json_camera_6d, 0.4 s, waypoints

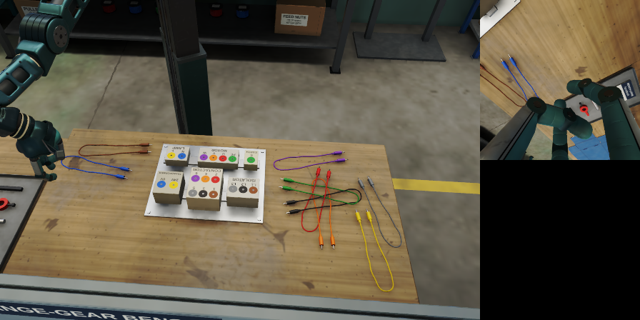R -485 23 1003, 1 63 77, -92 31 -25, 29, tips 0 29 106, 17 10 152, -17 10 152. Base. Camera 1866, 0 -63 -77
{"arm": {"position": [-0.485, 0.023, 1.003], "rotation": [0.395, 0.709, -0.584, -0.919, 0.309, -0.246], "gripper": 0.029, "thumb": [0.000, 0.029, 0.106], "index": [0.017, 0.010, 0.152], "middle": [-0.017, 0.010, 0.152]}, "base": [0.000, 0.000, 0.000]}

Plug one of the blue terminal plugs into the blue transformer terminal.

{"arm": {"position": [-0.481, 0.040, 0.995], "rotation": [0.243, 0.628, -0.740, -0.970, 0.162, -0.180], "gripper": 0.029, "thumb": [0.000, 0.029, 0.106], "index": [0.017, 0.010, 0.152], "middle": [-0.017, 0.010, 0.152]}, "base": [0.000, 0.000, -0.002]}
